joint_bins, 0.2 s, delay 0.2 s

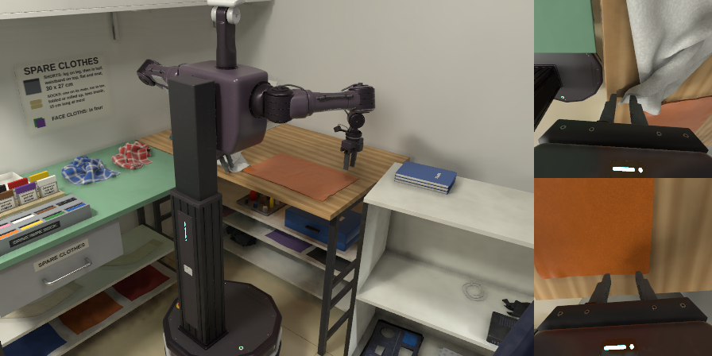R joints 91 34 -109 72 -75 8 38, 555 -235 880, -6 0 -100, 100 1 -6, 44. L joints 79 86 -130 141 -29 -36 26, 264 215 828, 25 -20 -95, 97 0 26, 23. Torso joints 749. Base. Camera -1022 -1108 1661, 69 58 -43, 66 -76 2

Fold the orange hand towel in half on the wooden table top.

128 128 128 127 128 128 128 102 129 133 130 132 122 128 129 62 128 128 128 128
